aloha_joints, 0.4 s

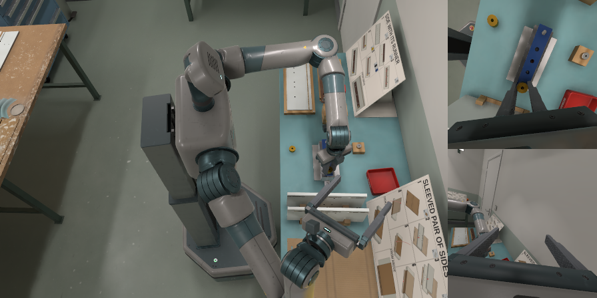R joints 34 49 42 134 -77 89 -1, 446 -365 1416, 73 67 -12, 68 -71 18, 128. L joints 86 9 -106 104 -98 74 -153, 499 -49 927, 0 0 -100, 93 36 0, 29. Torso joints 804. Base. Camera 172 -716 2300, -6 52 -85, 99 -8 -12
[1.502, 0.165, -1.854, 1.809, -1.714, 1.299, -2.675, 0.23, 0.593, 0.855, 0.728, 2.333, -1.347, 1.553, -0.023, 1.00, 0.804, 0.000, 0.000, 0.000]

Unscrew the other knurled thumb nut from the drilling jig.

[1.477, 0.171, -1.822, 1.810, -1.733, 1.334, -2.080, 0.01, 0.595, 0.856, 0.727, 2.333, -1.346, 1.553, -0.021, 1.00, 0.804, 0.000, 0.000, 0.000]
